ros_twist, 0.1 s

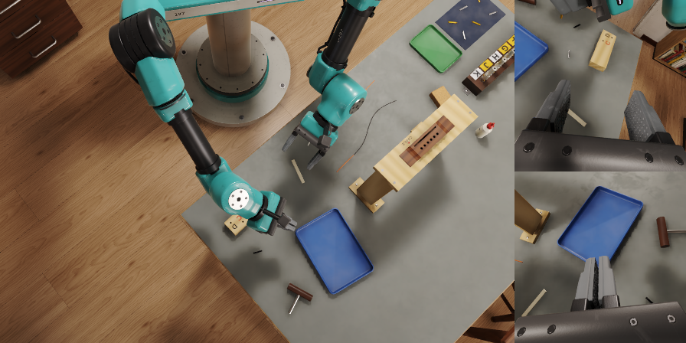R 863 28 135, 42 66 -62, 85 -53 1, 3. L 695 89 159, 51 -65 -56, -70 -69 17, 68. Camera 1011 -91 1337, -24 5 -97, 18 98 1

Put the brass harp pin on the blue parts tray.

right_twist: {linear: {x: 0.074, y: 0.181, z: -0.102}, angular: {x: 0.18, y: -0.06, z: -0.23}}
right_gripper: {position: 0.000}
left_twist: {linear: {x: -0.013, y: 0.014, z: 0.014}, angular: {x: -0.02, y: 0.01, z: 0.10}}
left_gripper: {position: 0.068}
